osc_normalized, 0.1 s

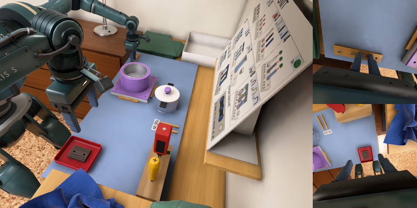R 430 -49 293, 1 1 -100, 2 -100 0, 76. L 294 603 36, -1 1 -100, 0 -100 -1, 20. Base. Camera 663 -300 654, -15 68 -71, 96 28 7

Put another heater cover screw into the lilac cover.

[0.000, 0.000, 0.000, 0.000, 0.000, 0.000, -0.37, 0.000, 0.000, 0.000, -0.002, -0.004, -0.001, 1.00, 0.000, 0.000, 0.000]
